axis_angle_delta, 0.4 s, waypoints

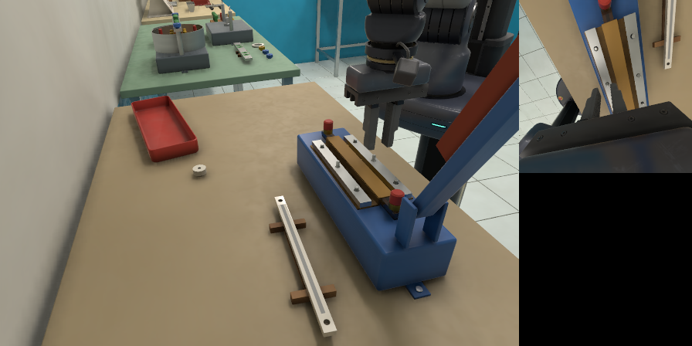R 504 124 121, 0 0 -100, 87 -49 -1, 21. Base. Camera 983 391 399, -54 -65 -54, -74 67 -5

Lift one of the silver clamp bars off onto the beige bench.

position: 0.1 -0.2 -2.7
base: 0.0 0.0 0.0
